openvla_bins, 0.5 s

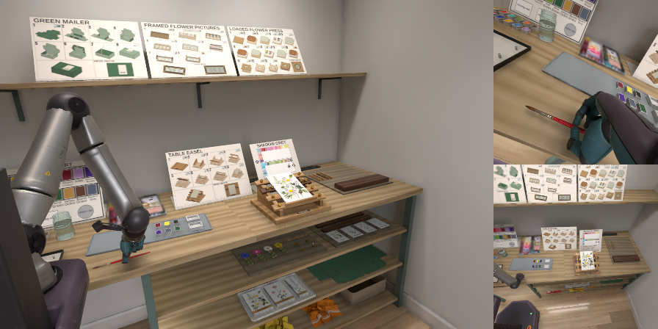R -422 333 947, -19 96 19, -35 -24 91, 0, tips 18 36 106, 19 53 108, 6 44 67, -10 41 60, -22 40 54. Base. Camera 580, -4 -96 -27

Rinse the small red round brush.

128 144 134 127 128 130 0 128 127 129 128 128 128 128 128 128 128 128 129 128 128 129 128 128 128
